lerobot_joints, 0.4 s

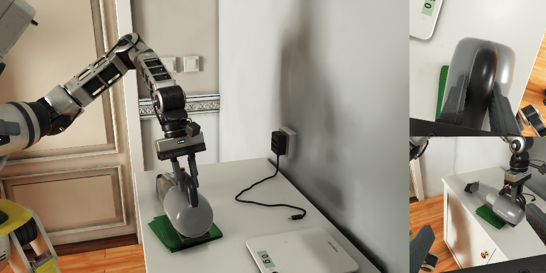R joints 68 46 -23 110 128 -82 133, 352 -105 378, -8 92 -38, 89 23 38, 110. L joints -38 137 33 102 -61 52 -4, 500 250 173, 29 -13 -95, -63 -77 -9, 25. Torso joints 387. Camera 945 -385 577, -50 80 -34, 85 52 -2
{"right_j1.pos": 68.1, "right_j2.pos": 45.9, "right_j3.pos": -22.7, "right_j4.pos": 110.4, "right_j5.pos": 127.7, "right_j6.pos": -82.2, "right_j7.pos": 133.0, "right_grip.pos": 100, "left_j1.pos": -38.1, "left_j2.pos": 136.8, "left_j3.pos": 33.2, "left_j4.pos": 101.7, "left_j5.pos": -60.8, "left_j6.pos": 52.2, "left_j7.pos": -4.1, "left_grip.pos": 23, "t1.pos": 386.6}

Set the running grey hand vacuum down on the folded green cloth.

{"right_j1.pos": 68.0, "right_j2.pos": 45.8, "right_j3.pos": -22.7, "right_j4.pos": 110.3, "right_j5.pos": 127.7, "right_j6.pos": -82.2, "right_j7.pos": 132.8, "right_grip.pos": 100, "left_j1.pos": -43.7, "left_j2.pos": 137.5, "left_j3.pos": 35.4, "left_j4.pos": 100.6, "left_j5.pos": -64.1, "left_j6.pos": 48.9, "left_j7.pos": -1.8, "left_grip.pos": 0, "t1.pos": 387.3}
